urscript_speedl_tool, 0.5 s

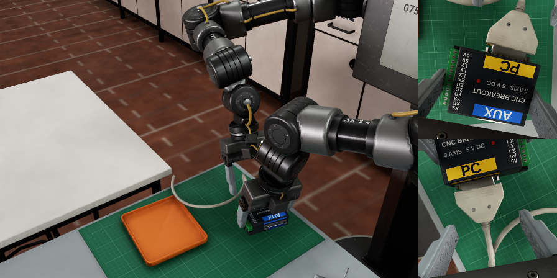R 90 672 776, 12 94 -32, -94 0 -35, 76. L 112 675 679, -9 97 24, 94 0 35, 94. Base. Camera 752, -1 57 82, 100 1 0

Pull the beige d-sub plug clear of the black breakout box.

speedl(in_tool([0.064, 0.002, 0.027, 0.00, 0.00, 0.00]), a=5) # right
rq_move(79) # right
speedl(in_tool([0.000, 0.000, 0.000, 0.00, 0.00, 0.00]), a=5) # left
rq_move(63) # left
set_base([0.000, 0.000, 0.000])
